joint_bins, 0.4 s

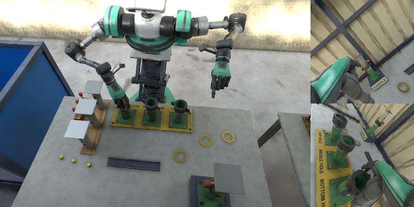R joints 54 54 -49 125 62 -68 12, 453 -99 176, 0 0 -100, 68 73 0, 94, tips 15 -8 124, 24 101 125, 6 102 125, -10 40 66, -21 39 60. L joints 90 107 -64 129 75 -40 30, 491 371 392, 48 -4 -88, -87 8 -48, 69, tips 15 12 123, 15 -101 125, 6 -44 76, -10 -40 66, -22 -39 59. Torso joints 208. Base. Camera 1081 197 1074, -58 -9 -81, -14 99 -1

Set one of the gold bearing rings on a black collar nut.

133 128 132 129 135 123 126 252 128 128 128 128 128 128 128 128 128 128 128 128 128 128 128 124 125 126 124 128 127 125 160 128 121 129 128 134 130 128 128 127 128 128 128 128 128 128 128 128 128 128
